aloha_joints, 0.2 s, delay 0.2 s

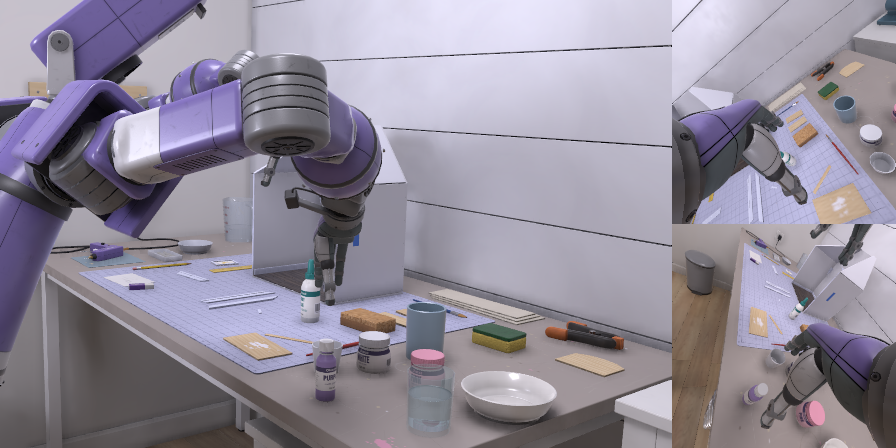R joints -10 113 29 122 116 -35 -28, 437 -211 186, 0 0 -100, 50 86 0, 96, tips 15 -12 123, 21 106 124, 4 106 125, -13 107 122. L joints 127 30 -72 106 65 -98 70, 540 47 335, 0 0 -100, -100 0 0, 96, tips 15 12 123, 21 -106 124, 4 -106 125, -13 -107 122. Torso joints 388. Camera -283 -1177 482, 60 79 -16, 80 -60 3
[2.208, 0.517, -1.262, 1.845, 1.142, -1.715, 1.225, 1.00, 0.015, 0.012, 0.123, 0.021, -0.106, 0.124, 0.004, -0.106, 0.125, -0.013, -0.107, 0.122, -0.178, 1.974, 0.498, 2.122, 2.029, -0.612, -0.489, 1.00, 0.015, -0.012, 0.123, 0.021, 0.106, 0.124, 0.004, 0.106, 0.125, -0.013, 0.107, 0.122, 0.388]

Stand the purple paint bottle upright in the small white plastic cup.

[2.208, 0.518, -1.262, 1.845, 1.142, -1.715, 1.225, 1.00, 0.015, 0.012, 0.123, 0.021, -0.106, 0.124, 0.004, -0.106, 0.125, -0.013, -0.107, 0.122, -0.287, 1.999, 0.478, 2.111, 1.979, -0.503, -0.503, 0.77, 0.015, 0.004, 0.124, 0.021, 0.089, 0.125, 0.004, 0.091, 0.125, -0.012, 0.091, 0.122, 0.388]
